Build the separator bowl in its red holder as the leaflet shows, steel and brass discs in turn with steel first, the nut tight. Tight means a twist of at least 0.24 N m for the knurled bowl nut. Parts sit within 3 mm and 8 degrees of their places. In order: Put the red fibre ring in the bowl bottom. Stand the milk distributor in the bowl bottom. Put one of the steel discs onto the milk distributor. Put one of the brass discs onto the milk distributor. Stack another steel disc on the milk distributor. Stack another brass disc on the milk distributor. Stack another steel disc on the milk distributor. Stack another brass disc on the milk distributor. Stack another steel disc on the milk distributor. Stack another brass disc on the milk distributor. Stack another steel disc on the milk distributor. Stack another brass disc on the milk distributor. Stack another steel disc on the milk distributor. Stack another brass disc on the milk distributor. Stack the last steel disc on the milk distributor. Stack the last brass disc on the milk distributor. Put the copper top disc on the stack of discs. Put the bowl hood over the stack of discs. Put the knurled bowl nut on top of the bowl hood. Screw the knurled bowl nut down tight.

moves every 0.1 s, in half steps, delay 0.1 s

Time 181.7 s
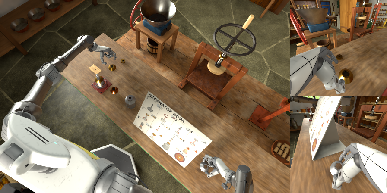C566 R587775259451587494492502600031t514517625i518581624m507547575r489543566e564677196 L434773445526587457416498446038t513487628i516412629m507453580r489456571e362711378

R492396499500474502500t503529491m500500497r500501497
R490398503500466502500t503529491m500500497r500501497
R488398503500462502500t503529491m500500497
R482394504500462502500t502529491m500501497r500501498
R479390508500462500500t503529491
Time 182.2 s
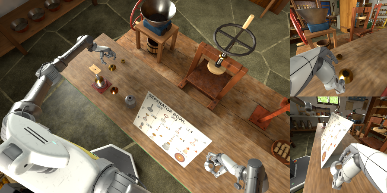C566 R585748258453587483469502595031t514517625i517582624m507547570r489545562e563660196 L434773445526587457416498446038t513487628i516412629m507453580r489456571e363711378

R471390513500464500500t503529491m500501499r500502499
R468394521500466502500t503529491
R463398528500470502500t503529491
R458402537500472502500t502529491
R450410543500474502500t502529491
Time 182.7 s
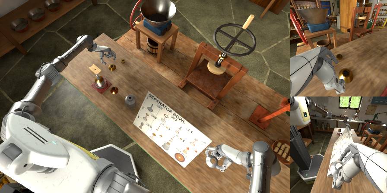C566 R578720263462587469441502581031t514517625i517582624m507548568r489547560e562647200 L434773445526587457416498446038t513487628i516412629m507453580r489456571e362711378

R445418550498476502500t502529491
R442426558498480502500t502529491
R441434566500484502500t502529491e528562537
R437446571502486502500t502529491e530556553
R433452575500486500500t502529490e529558565
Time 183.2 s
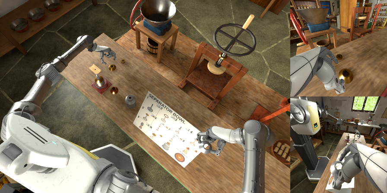C566 R565699278468587461425503566031t514517625i517582624m507548568r489547560e565654205 L434773445526587457416498446038t513487628i516412629m507453580r489456571e362711378

R432460577500488500500t502529491
R430466580500492502500t502529491
R430474580502494502500t502529491
R430478582502494502500t502529491
R430484582502494502500t502529491
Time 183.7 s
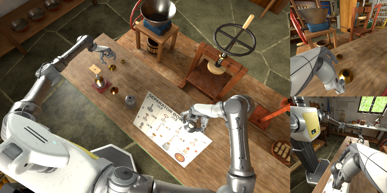C566 R547689299473587458419503558031t514518625i517582624m507548568r489547560e572667225 L434773445526587457416498446038t513487628i516412629m507453580r489456571e362711378

R430488584500496502500t502529491i504474490
R430494584500498502500t502529491
R432498583502498502500t502529491
R432500583t502529491
R432504581502500500500t502529491e480514595
